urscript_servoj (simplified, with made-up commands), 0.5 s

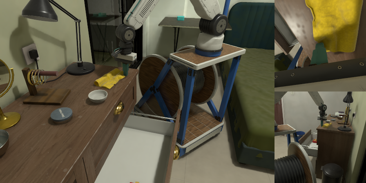R joints 96 38 101 -2 40 -35, 167 -641 449, -3 -2 -100, -86 -51 3, 0. Camera 1008 -1122 912, -71 47 -52, 56 83 0
servoj([1.6715, 0.6616, 1.7621, -0.0418, 0.7000, -0.6059])
rq_move(255)

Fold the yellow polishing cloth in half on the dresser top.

servoj([1.6363, 0.6240, 1.8159, -0.2143, 0.6268, -0.4333])
rq_move(254)
